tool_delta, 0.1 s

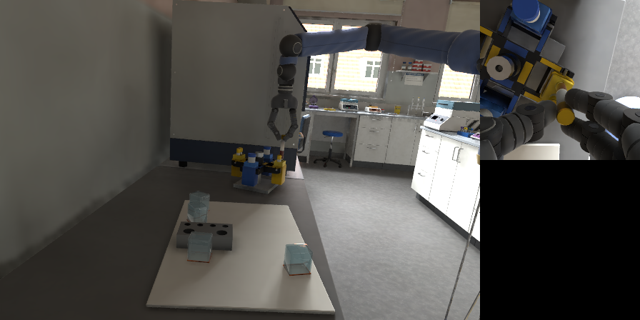R 194 223 1407, 3 100 2, 100 -3 0, 4, tips 0 -14 177, 15 14 178, -15 12 179. Base. Camera 463, 2 24 97, 100 -7 0

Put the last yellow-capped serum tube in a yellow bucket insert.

R499500506500500500496t500505498i500496499m500498499 B500500500
